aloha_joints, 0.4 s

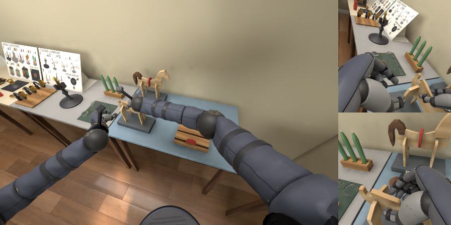R joints 67 -7 -85 52 24 -46 116, 685 182 164, 22 61 -76, 94 -35 -1, 25, tips 15 27 125, 21 66 125, 4 66 125, -12 67 122, -28 69 109. L joints 24 47 -46 124 -12 -80 139, 564 237 229, 76 -34 -55, -43 -90 -5, 12, tips 15 -27 124, 16 -65 125, 7 -44 74, -10 -40 66, -22 -39 60. Torso joints 761. Base. Camera 129 -6 691, 67 -6 -74, -8 -100 0
[0.423, 0.827, -0.795, 2.170, -0.201, -1.397, 2.425, 0.13, 0.015, -0.027, 0.124, 0.016, -0.065, 0.125, 0.007, -0.044, 0.074, -0.010, -0.040, 0.066, -0.022, -0.039, 0.060, 1.168, -0.120, -1.486, 0.910, 0.411, -0.804, 2.020, 0.26, 0.015, 0.027, 0.125, 0.021, 0.066, 0.125, 0.004, 0.066, 0.125, -0.012, 0.067, 0.122, -0.028, 0.069, 0.109, 0.761, 0.000, 0.000, 0.000]

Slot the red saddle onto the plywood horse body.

[0.424, 0.826, -0.796, 2.171, -0.202, -1.398, 2.424, 0.13, 0.015, -0.027, 0.124, 0.015, -0.067, 0.125, 0.006, -0.044, 0.074, -0.011, -0.040, 0.066, -0.021, -0.039, 0.060, 1.175, -0.078, -1.477, 0.985, 0.413, -0.840, 2.022, 0.25, 0.015, 0.027, 0.125, 0.021, 0.067, 0.125, 0.004, 0.067, 0.125, -0.012, 0.068, 0.122, -0.028, 0.069, 0.109, 0.761, 0.000, 0.000, 0.000]
